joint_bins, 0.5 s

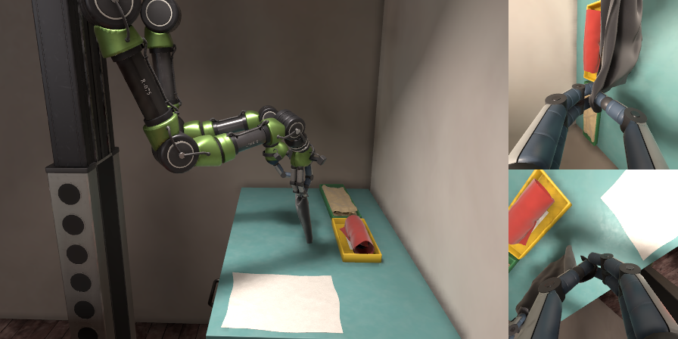R joints -30 14 88 15 -65 153, 538 71 1034, 3 -2 -100, -58 -82 0, 0, tips 0 -8 146, 12 1 146, -12 2 147. L joints 7 -5 108 0 -98 -7, 533 267 1030, 71 0 -71, -71 0 -71, 0, tips 0 6 145, 12 -3 147, -12 -3 148. Torso joints 833. Base. Camera 460 -1223 1491, -6 96 -28, 100 6 -1

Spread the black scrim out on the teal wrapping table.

121 111 128 131 145 128 0 128 128 128 128 128 128 128 128 128 131 116 120 126 134 125 0 128 128 128 128 128 128 128 128 128 128 128 128 128
